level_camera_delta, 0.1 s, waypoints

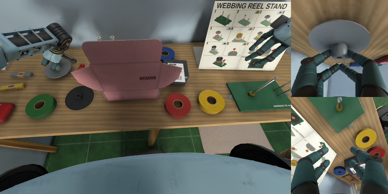R 418 310 360, -17 98 12, -57 0 -82, 51, tips 18 -34 131, 19 33 131, -19 33 131, -19 -33 131. L -488 447 454, -67 74 7, -10 0 -99, 30, tips 19 23 130, 19 -24 131, -19 -6 126, -19 6 126. Base. Camera 1305, 0 87 49, 100 0 0

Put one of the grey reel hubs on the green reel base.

R500499499501500501501t500500500i500500500m500500500r500500500 L522437493500507500486t500480493i500531487m500511494r500489493 B500500500
